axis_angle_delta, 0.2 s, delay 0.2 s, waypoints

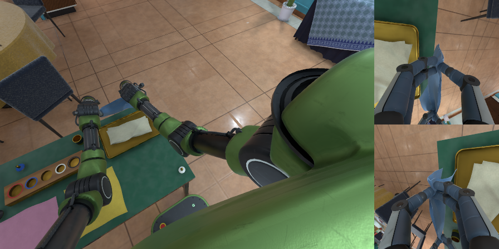R 792 -90 137, 38 -1 -93, -93 1 -38, 0, tips 0 -12 142, 12 2 143, -12 0 144. L 794 103 137, 38 0 -92, 92 -1 38, 0, tips 0 10 143, 12 -7 145, -12 -5 145. Base. Head -32 60. Camera 93 -35 902, 42 -27 -87, -53 -85 0

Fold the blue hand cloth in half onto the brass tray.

right position: 1.8 0.0 -3.5; rotation: 0.03 -1.00 -0.02 6.3; thumb: 0.0 1.8 -0.9; index: 0.0 -1.1 -0.6; middle: 0.0 -1.4 -0.7
left position: 1.8 -0.1 -3.5; rotation: -0.05 -1.00 0.02 6.5; thumb: 0.0 -1.9 -1.0; index: 0.0 1.5 -0.7; middle: 0.0 1.4 -0.7
base: 0.0 -0.1 0.0
head: 0.1 0.0
